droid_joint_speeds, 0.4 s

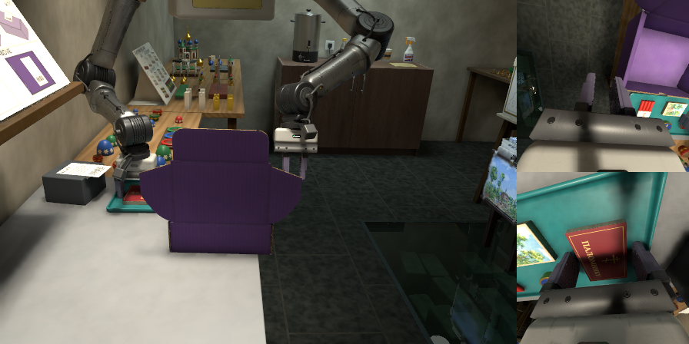R joints -12 26 -15 101 21 -82 35, 306 -300 838, 0 0 -100, -29 -96 0, 85. L joints 62 18 -98 79 48 -58 57, 561 33 959, 32 -11 -94, -32 -95 0, 26. Torso joints 564. Base. Camera 1389 -351 1340, -87 31 -38, 32 95 4

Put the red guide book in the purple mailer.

[0.00, 0.00, 0.00, -0.01, 0.00, 0.01, 0.00, 0.15, 0.00, 0.00, 0.00, 0.00, 0.00, 0.00, 0.00, 0.72, 0.000, 0.000, 0.000, 0.000]
